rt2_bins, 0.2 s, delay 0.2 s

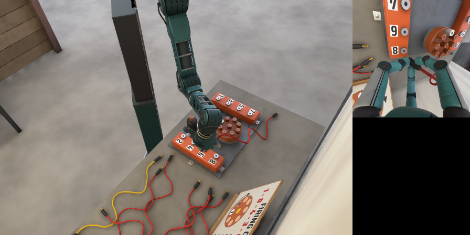R 151 -381 169, 35 23 -91, 88 24 40, 12, tips 0 -13 153, 16 9 152, -10 6 149. Base. Camera -44 -1027 1180, 5 64 -77, 98 -17 -8

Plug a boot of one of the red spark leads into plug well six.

0 121 139 121 139 102 120 255 128 129 128 128 128 128 128 128 128 128 128 128
